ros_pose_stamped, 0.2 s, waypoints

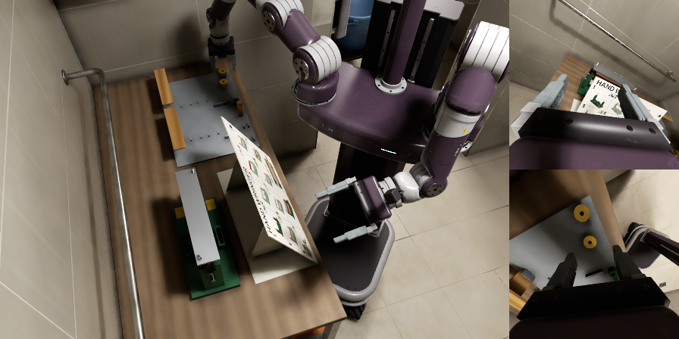R -137 -629 101, 1 2 -100, -52 86 1, 68. L 445 15 345, 63 -71 -32, -63 -70 34, 94. Base. Camera 942 119 1170, -52 -31 -80, -47 88 -3
right_pose: {position: {x: -0.1368, y: -0.6293, z: 0.1009}, orientation: {x: -0.268, y: 0.963, z: 0.007, w: 0.005}}
right_gripper: {position: 0.0677}
left_pose: {position: {x: 0.4445, y: 0.0149, z: 0.3446}, orientation: {x: 0.789, y: -0.196, z: 0.478, w: 0.332}}
left_gripper: {position: 0.0940}
base: {forward: 0.0000, left: 0.0000, turn_left: 0.000}

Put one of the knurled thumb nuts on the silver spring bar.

right_pose: {position: {x: -0.1403, y: -0.6312, z: 0.0689}, orientation: {x: -0.268, y: 0.963, z: 0.005, w: 0.002}}
left_pose: {position: {x: 0.4457, y: 0.0153, z: 0.3441}, orientation: {x: 0.789, y: -0.195, z: 0.478, w: 0.332}}
base: {forward: 0.0001, left: -0.0001, turn_left: 0.001}
